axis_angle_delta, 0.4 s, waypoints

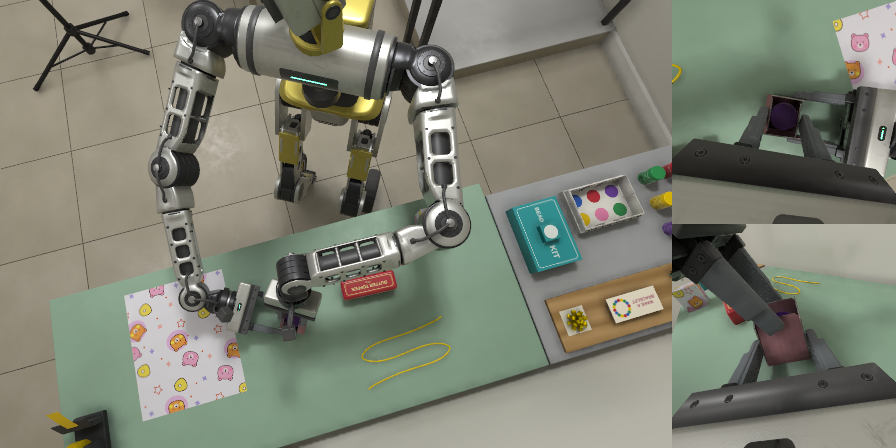R 574 38 31, -1 96 -29, 100 1 0, 59. L 569 64 70, 41 -2 -91, -4 -100 0, 44. Base. Camera 524 159 940, -22 -6 -97, -24 97 0

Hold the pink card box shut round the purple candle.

right position: 0.0 0.0 0.0; rotation: -0.93 -0.35 -0.11 0.5; gripper: 5.4
left position: -0.1 0.5 1.5; rotation: 0.03 -0.13 0.99 0.1; gripper: 10.0
base: 0.0 0.0 0.0
